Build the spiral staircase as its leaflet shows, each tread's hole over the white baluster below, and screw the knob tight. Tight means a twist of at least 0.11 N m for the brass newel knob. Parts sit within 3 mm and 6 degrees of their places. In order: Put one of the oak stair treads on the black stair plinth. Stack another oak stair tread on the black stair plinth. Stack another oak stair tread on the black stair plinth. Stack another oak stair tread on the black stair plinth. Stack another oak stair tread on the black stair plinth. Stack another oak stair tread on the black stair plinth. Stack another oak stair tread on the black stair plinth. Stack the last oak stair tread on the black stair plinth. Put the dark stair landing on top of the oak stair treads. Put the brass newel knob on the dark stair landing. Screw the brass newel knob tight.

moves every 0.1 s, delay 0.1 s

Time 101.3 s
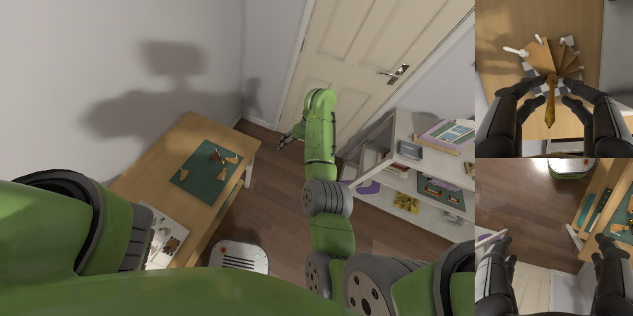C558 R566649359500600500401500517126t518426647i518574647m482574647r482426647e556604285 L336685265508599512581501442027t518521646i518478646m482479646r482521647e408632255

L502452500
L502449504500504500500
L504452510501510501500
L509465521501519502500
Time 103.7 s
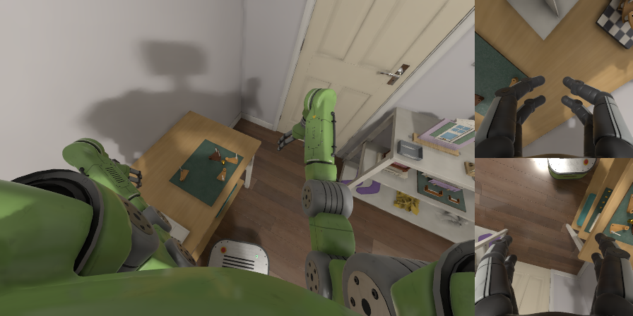C558 R565649359500600500401500517126t518426647i518574647m482574647r482426647e556604284 L387668325502600502401502487027t518521646i518478646m482479646r482521647e438625270

L532507517500532501500
L533507517499532501500
L532507516499532501500
L532507515499532500500
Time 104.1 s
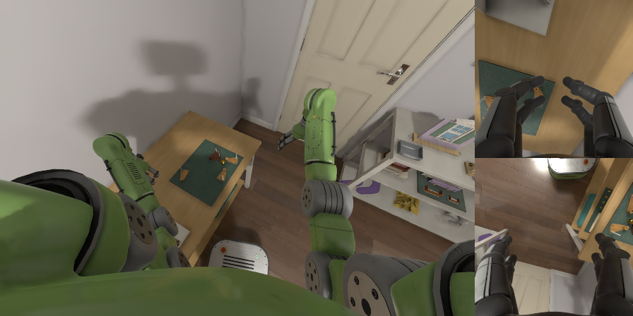C558 R565649359500600500401500517126t518426647i518574647m482574647r482426647e556604284 L400671333500600500406500535027t518521646i518478646m482479646r482521647e442625270

L531507515499532500500
L531507515499532500500
L531507514499532500500
L530506514499531499500
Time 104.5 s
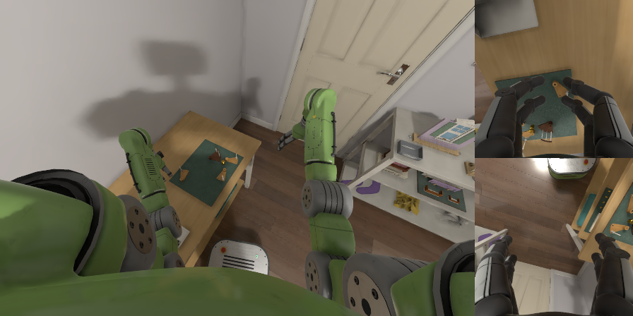C558 R565649359500600500401500517126t518426647i518574647m482574647r482426647e556604284 L414674339499600497433501574027t518521646i518478646m482479646r482521647e445624271

L529506514499532499500
L529507513499532499500
L529507512499531499500
L528506512499531499500
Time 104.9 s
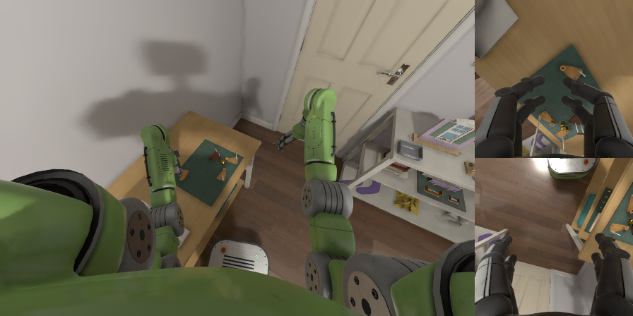C558 R565649359500600500401500517126t518426647i518574647m482574647r482426647e556604284 L425677345498600496470504595027t518521646i518478646m482479646r482521647e447624274

L527506513499532499500
L527507513499532499500
L526506513499532499500
L525506512498532498500
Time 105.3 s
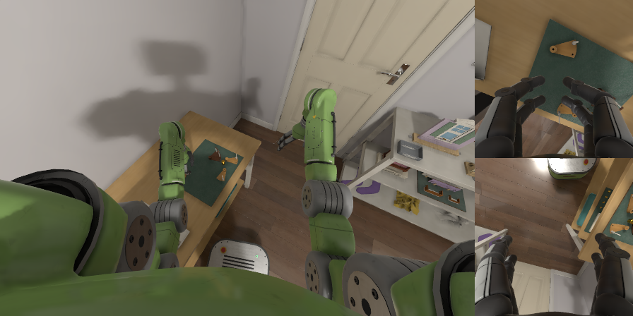C558 R565649359500600500401500517126t518426647i518574647m482574647r482426647e556604284 L438681352497600494523507597027t518521646i518478646m482479646r482521647e450623279

L525506512498531498500
L525507512498531498500
L526507511498532498500
L527507509498532498500
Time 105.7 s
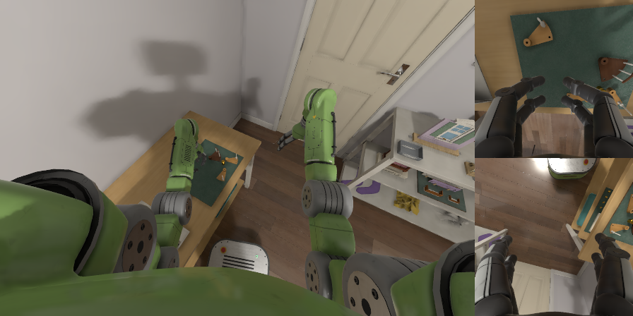C558 R565649359500600500401500517126t518426647i518574647m482574647r482426647e555604284 L448684356496600492561509579027t518521646i518478646m482479646r482521647e452621284

L529507507498532497500
L530508504498532497500
L531509503498531497500
L531510502497531497500
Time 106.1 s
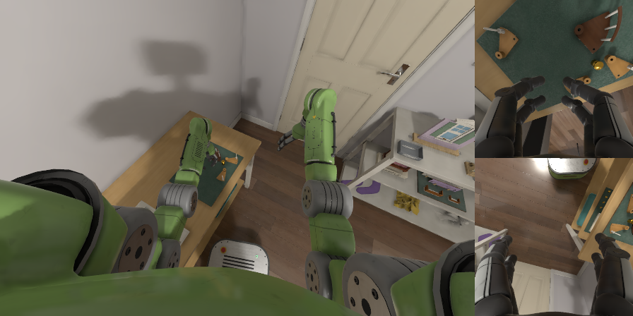C558 R565649359500600500401500517126t518426647i518574647m482574647r482426647e555604284 L461688360494599490593509536027t518521646i518478646m482479646r482521647e457620290

L531509502497531497500
L528508502498528497500
L524507502498524497500
L519507502499519498500
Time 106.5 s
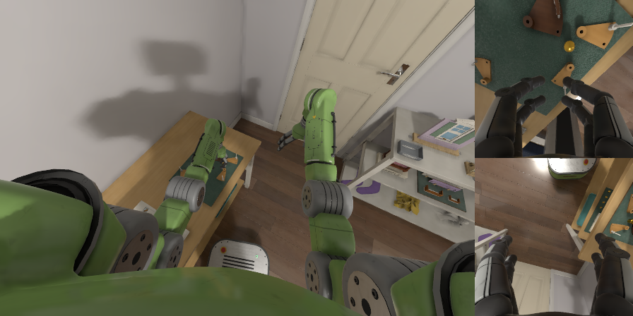C558 R565649359500600500401500517126t518426647i518574647m482574647r482426647e555604284 L474692361493599488600506492027t518521646i518478646m482479646r482521647e462618295

L513506502499513498500
L507504500500507499500
L502501499500502499500
Le500482504
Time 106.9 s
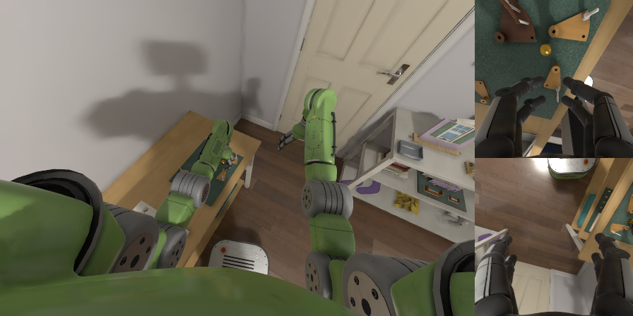C558 R565649358500600500401500517126t518426647i518574647m482574647r482426647e555604284 L479695362493599487597504476027t518521646i518478646m482479646r482521647e463618296

Le500482504
hold
L500500498
L500507495
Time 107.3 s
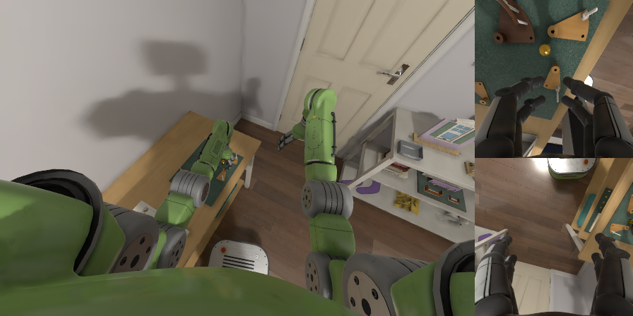C558 R565649359500600500401500517126t518426647i518574647m482574647r482426647e555604284 L479695362493599487597503476027t518521646i518478646m482479646r482521647e464617297

L500516491
L500523492
L499526496501501500500
L500524498
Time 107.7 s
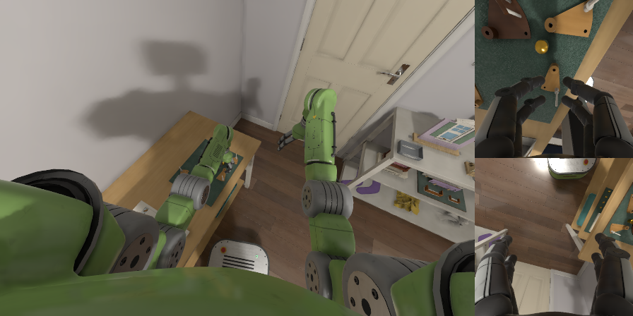C558 R565649359500600500401500517126t518426647i518574647m482574647r482426647e555604284 L479702360493599487597504476027t518521646i518478646m482479646r482521647e464621296

L500520499t500498500i500502500m500502500r500498500
L500514499t500497499i500506498m500505499r500494498
L499509499t500499500i500502500m500501500r500499500
L499505499t500496499i500506498m500505499r500493498
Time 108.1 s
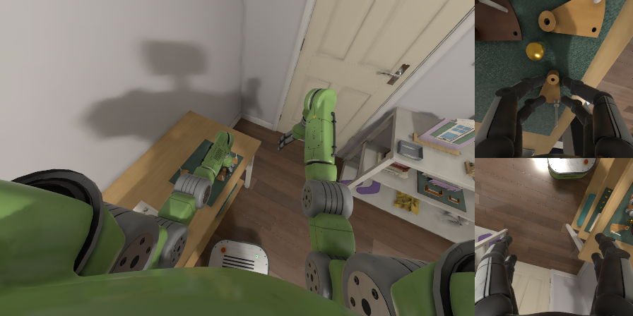C558 R565649358500600500401500517126t518426647i518574647m482574647r482426647e555604284 L479710360493599487597504475022t518519646i518481646m482481646r482518646e464623297

Lt500492497i500512496m500512496r500488495
Lt501500500i500501500m500501500r500498500
Lt500503502i500496502m500498502r500502502
L500499499m500499503r500502503
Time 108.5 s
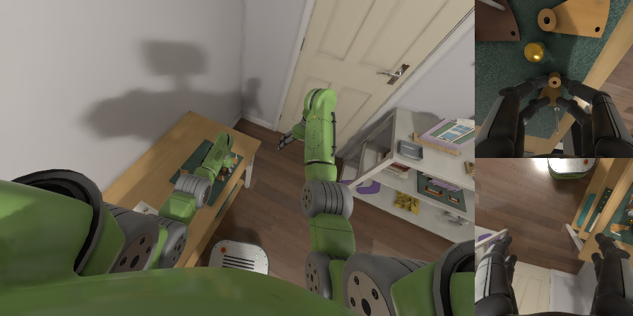C558 R565649359500600500401500517126t518426647i518574647m482574647r482426647e555604284 L479711360493599488597504475014t518516645i518486644m482488644r482510643e464623297

Lt500502501
Lm500504500r500496500
Lm500505500r500496500
Lm500505500r500496500
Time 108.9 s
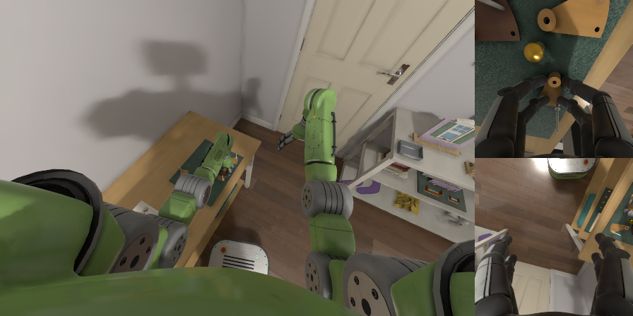C558 R565649359500600500401500517126t518426647i518574647m482574647r482426647e555604284 L479711360493599488597504475022t518520647i518481647m482487647r482512646e464623297

Lm500505500r500496500
Lm500505500r500496500
Lm500505500r500496500
Lt500499500i500501500m500501500r500499500
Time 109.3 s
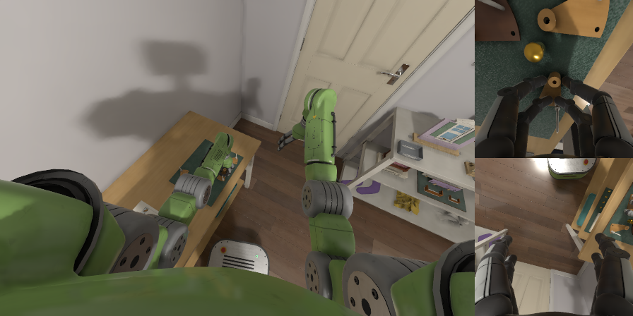C558 R565649359500600500401500517126t518426647i518574647m482574647r482426647e555604284 L479711360493599488597504475023t518520647i518481647m482492647r482508646e464623297

Lt500491497i500512496m500511494r500490495
Lt500498500i500502500m500503499r500497500
Lt500496500i500504500
Lt500497499i500504499m500507497r500494497
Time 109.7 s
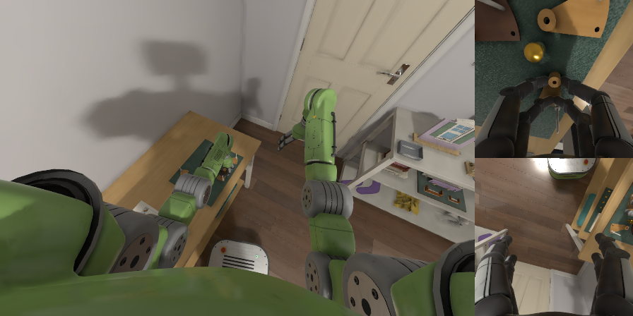C558 R565649359500600500401500517126t518426647i518574647m482574647r482426647e555604284 L479711360493599488597504475016t518517646i518484646m482493647r482507647e464623297

Lt500489496i500516494m500518491r500483491
Lt500483492i500525487m500526484r500474484
Lt500483492i500525487m500526484
Lt500482492i500525488m500527484r500474485
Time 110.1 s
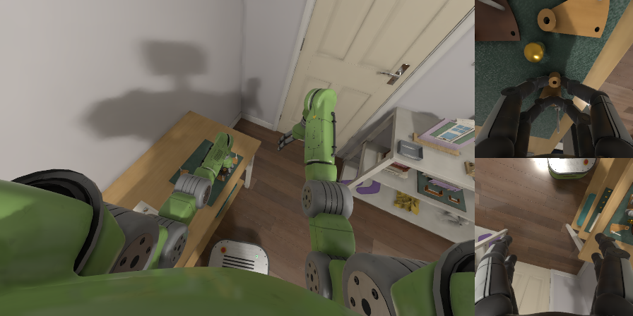C558 R565649359500600500401500517126t518426647i518574647m482574647r482426647e555604284 L479711360493599488597504475012t518515646i518487645m482495646r482505646e464623297

Li500524488
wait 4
L499499499
Le502488508
Le502488508
hold
Le501491507
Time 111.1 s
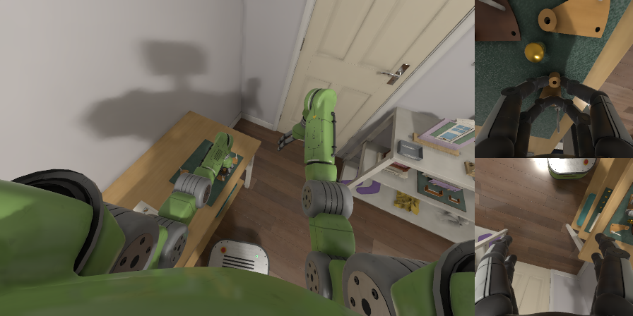C558 R565649359500600500401500517126t518426647i518574647m482574647r482426647e555604284 L479711360493599488597504475012t518514646i518487645m482496646r482505646e464622297

Le501491507
Le501491507
L500497499
L500485499
L499471499500499500500
L495461498500497501500
